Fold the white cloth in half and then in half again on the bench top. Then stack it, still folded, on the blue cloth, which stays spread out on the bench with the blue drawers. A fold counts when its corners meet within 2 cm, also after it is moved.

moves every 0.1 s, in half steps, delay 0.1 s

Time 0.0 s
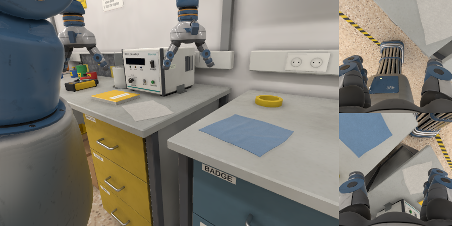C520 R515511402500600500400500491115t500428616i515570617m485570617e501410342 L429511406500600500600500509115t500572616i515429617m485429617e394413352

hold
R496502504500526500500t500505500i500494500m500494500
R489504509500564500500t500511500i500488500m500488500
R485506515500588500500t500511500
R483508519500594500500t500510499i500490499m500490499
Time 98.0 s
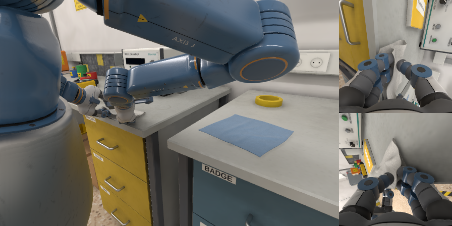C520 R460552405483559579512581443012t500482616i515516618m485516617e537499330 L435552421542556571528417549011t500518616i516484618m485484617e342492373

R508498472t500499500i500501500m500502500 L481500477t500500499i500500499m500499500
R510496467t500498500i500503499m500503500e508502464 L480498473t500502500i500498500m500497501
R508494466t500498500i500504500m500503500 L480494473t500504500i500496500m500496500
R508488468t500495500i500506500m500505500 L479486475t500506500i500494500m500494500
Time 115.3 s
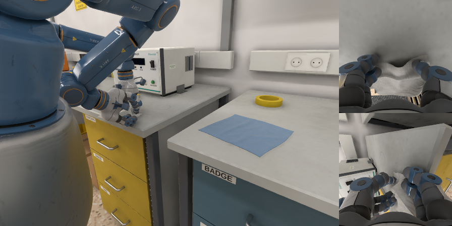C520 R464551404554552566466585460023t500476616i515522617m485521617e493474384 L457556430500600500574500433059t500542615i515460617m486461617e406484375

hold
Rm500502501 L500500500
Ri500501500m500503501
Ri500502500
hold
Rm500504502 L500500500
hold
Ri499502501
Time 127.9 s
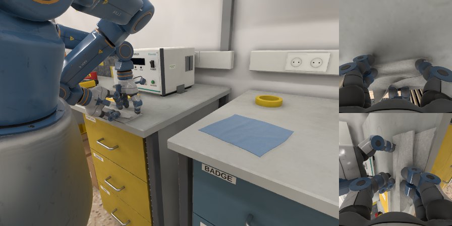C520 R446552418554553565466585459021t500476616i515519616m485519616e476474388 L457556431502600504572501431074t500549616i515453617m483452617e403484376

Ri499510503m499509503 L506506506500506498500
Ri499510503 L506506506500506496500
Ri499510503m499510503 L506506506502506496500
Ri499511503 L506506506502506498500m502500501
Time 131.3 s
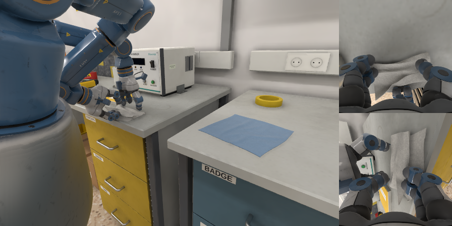C520 R446552418554553565466585459024t500476616i515522617m485522617e476474388 L458552432507599510566503425074t500549616i515453617m485453617e397480378

L489500489
hold
hold
hold
Rm498509502
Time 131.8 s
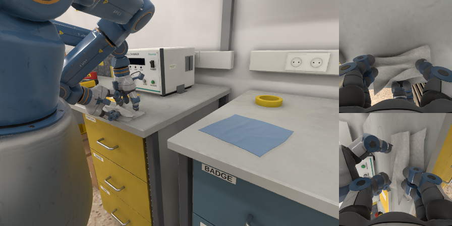C520 R446552418555553565466585459024t500476616i515522617m485522617e476474388 L457551431507599510566503425074t500549616i515453617m485453617e394479379

hold
Ri498512503 L502502502
hold
hold
hold
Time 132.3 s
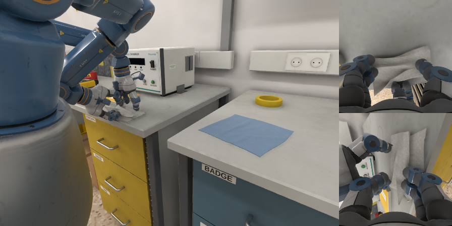C520 R446552418555553565466585459024t500476616i515522617m485522617e476474388 L457552431507599510566502425074t500549616i515453617m485453617e394479379

L500508502
Ri499511503 L500516502
L502516502500500498500
L504514504502500498500
L506508508504500498500
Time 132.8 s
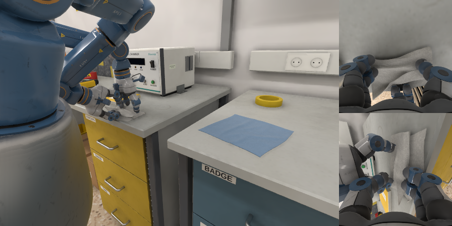C520 R446552418555553565466585459024t500476616i515522618m485522617e476474388 L457554431508599510566502425074t500549616i515453617m485453617e395481379

L507502510504500496500
L507500510504500496500
L507502510506500496500
L509502511506500496500
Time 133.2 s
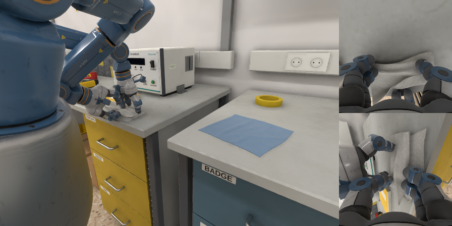C520 R446552418555553565466585459024t500476616i515522618m485522617e476474388 L459555433510599514566503425074t500549616i515453617m485453617e395481378

L507500510504500496500
L509500511504500496500
Rm499510502 L509500511506500494500
L509500511506500494500
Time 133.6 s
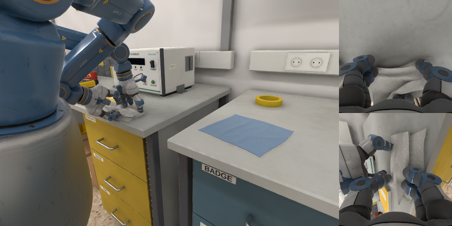C520 R446552418555553565466585459024t500476616i515522618m485522617e476474388 L461555435513598518567504425074t500549616i515453617m485453617e396482378

Rm499510503 L507500512506500496500
L507498510504500498500
Ri499511502 L506492508504500498500
L504484504502500498500
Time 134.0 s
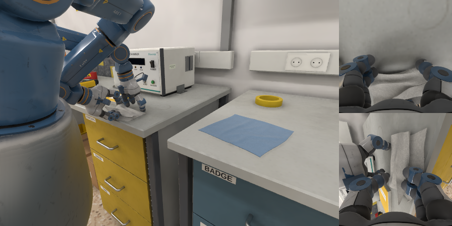C520 R446551418555553565466585459024t500476616i515522618m485523617e476474388 L462555437515596521567506426074t500549616i515453617m485453617e396481378

L498480500
L491484489494500504500
L481490481487500509500
L476500473483500511500
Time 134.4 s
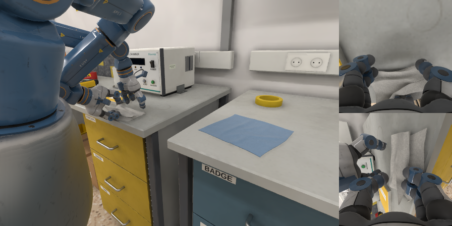C520 R446551418555553565466585459024t500476616i515522617m485523618e476474388 L461551436514597519567505426074t500549616i515453617m485453617e395479379

L478508473485500511500
Rm499509502 L485506485491500510500
Ri499511503 L494502496496500504500
hold
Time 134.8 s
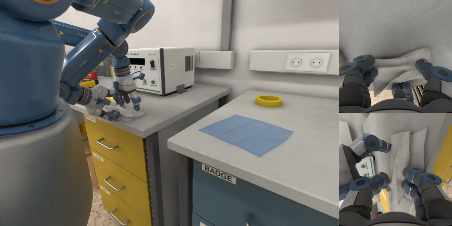C520 R446552418555553565466585459024t500476616i515522617m485522618e476474388 L457551431507599511566504425074t500549616i515453617m485453617e394479379

hold
L498496504498490500500t500497500i500503500m500503500
L494490506498478498500t500492500i500509500m500508500
L489486509496458496500t500488500i500512500m500512500
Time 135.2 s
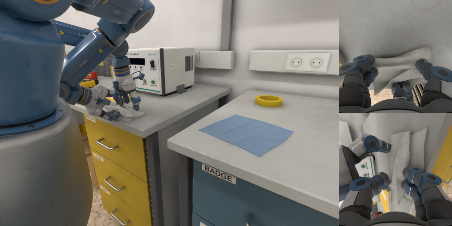C520 R446552418554553565466585459024t500476616i515522617m485522617e476474388 L457551431507599510570502429072t500548616i515454617m485454617e394478379

L487486511494438496500t500488500i500512500m500512500
L485486511494430496500t500488500i500512500m500512500
L483488513494430496500t500488500i500512500m500512500
L479490515494428494500t500498500i500501500m500502500
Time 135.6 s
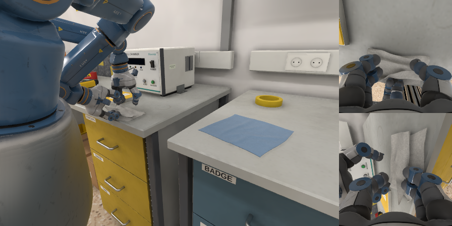C520 R446552418554553565466585459024t500476616i515522617m485522617e476474388 L454548433506599510594498467047t500536616i515466617m485466618e393476379

L477490515494428494500t500496499i500504499m500504499
L477492513494428494500t500496500i500504500m500504500
L479494511494428496500t500497499i500502499m500502499
L483498511492430496500t500496499i500503499m500503499
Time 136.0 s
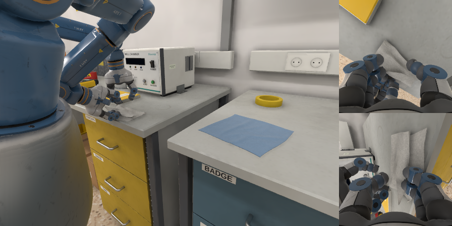C520 R446552418555553565466585459024t500476616i515522617m485522617e476474388 L449546436506599509597493521037t500530616i515471617m485471617e391475380

L485498509492430494500t500497500i500503500m500503500
L486498507494428494500t500499500i500501500m500502500
L488498507494434496500t500500501i500500501m500501501
L494500506496458498500t500499500
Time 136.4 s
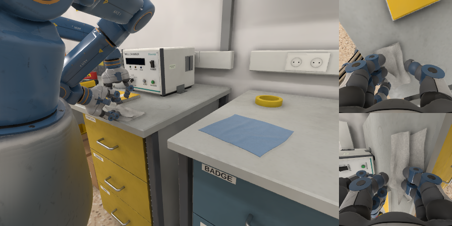C520 R446552418555553565466585459024t500476616i515522617m485522617e476474388 L446545438506600507573491568032t500528615i515473617m485473617e390474380

Lt500497499i500502499m500502499
Lt500499500i500501500m500501500
Lt500498499i500503499m500503499
Lt500501500i500499500m499500500
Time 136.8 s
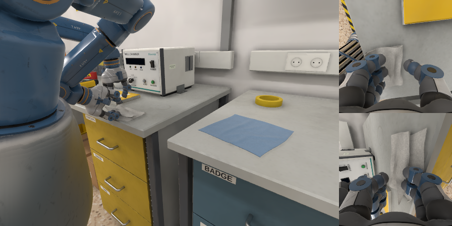C520 R446552418555553565466585459024t500476616i515522617m485522617e476474388 L445545438505600506564492577029t500526615i515474617m485475617e390475380

R500506498 Lt500498500i500501500m500502500
R498500496 Lt500501501m500499501
R494496494
R491492489i499508502m500506502 Lm500499500
R485490481502500500500
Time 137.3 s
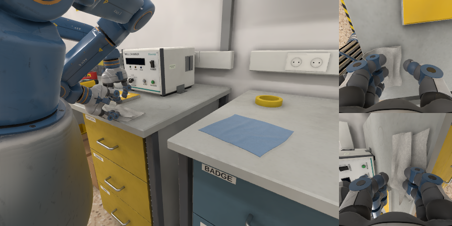C520 R445550417554553565466585459029t500476616i515527619m484527619e476473388 L445545439505600506564492576030t500527616i515474617m485475618e390475380

R480488473i500503500m500501500
R474486458i501495498m501495498
R471486446i501492498m501493498
R470486438i501492498e458494506 Le500498500
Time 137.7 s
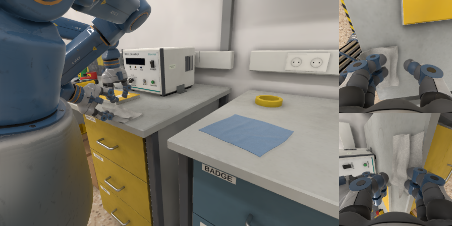C520 R441548410554553565466585460031t500476616i514529619m484528619e472474389 L445545439505600506564492576030t500527616i515475617m485474617e390475380

R474486436e444478505
R479488447e444474503
R486494461e456476501
R493498480e476486501
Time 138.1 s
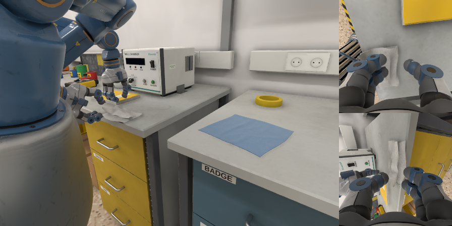C520 R435545398554553566466585460025t500476616i515523618m485523618e460469390 L445545438505600506564492576030t500527616i515475617m485474617e390474380

hold
hold
hold
L512500493504500494500
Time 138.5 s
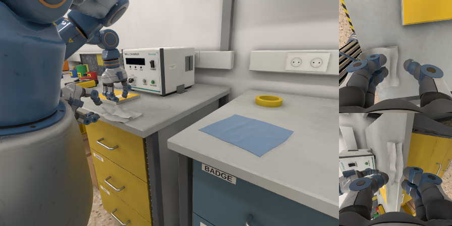C520 R435545396554553565466585460025t500476616i515523618m485523618e459469390 L445545439505600506564492576030t500527616i515475617m485474617e390474380

R500500498 L527500486511500491500
L535502480515500489500
L541506476517500487500
L539510476515500487500
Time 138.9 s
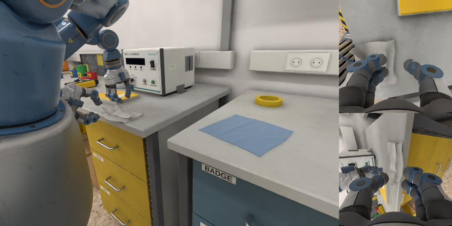C520 R435545396554553565466585460025t500476616i515523618m485523618e459469390 L451546435512598515563481575030t500527616i515475617m485474617e386471381

L533516478511500491500
L521520485506500494500
L513522491
L502522494
